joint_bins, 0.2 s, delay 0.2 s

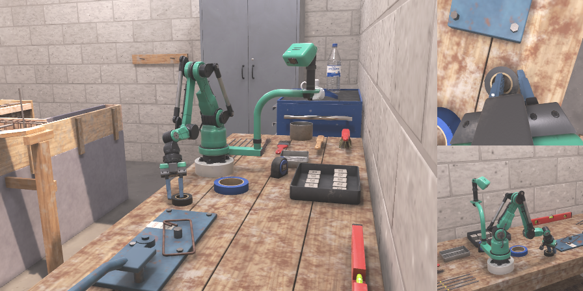R joints 13 31 164 21 67 -41, 333 -15 28, 45 23 -86, 41 -91 -3, 24. Camera 1389 452 446, -93 -29 -23, -29 96 -2

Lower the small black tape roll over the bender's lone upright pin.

128 128 128 128 128 128 180
